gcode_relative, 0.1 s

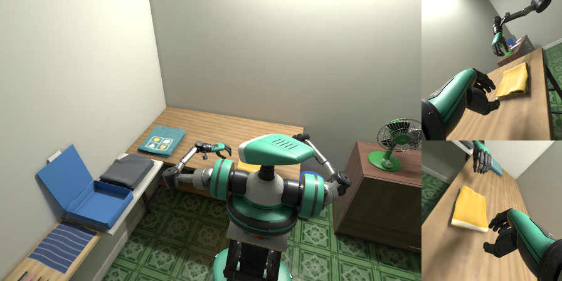R 557 -58 132, 3 8 -100, 31 95 8, 36, tips 15 21 124, 21 73 125, 4 73 125, -12 73 121, -27 75 110. L 489 282 105, 26 -50 -83, -39 73 -56, 26, tips 15 -26 125, 21 -68 125, 4 -67 125, -13 -68 122, -28 -70 109. Base. Camera -763 -4 1238, 75 24 -61, 28 -96 -3

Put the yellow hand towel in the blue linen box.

T1 G91 G1 X0.0 Y0.0 Z0.0 A0.0 B0.0 C0.0 S36.5
T2 G91 G1 X-1.3 Y5.2 Z8.7 A2.2 B1.3 C1.3 S26.1
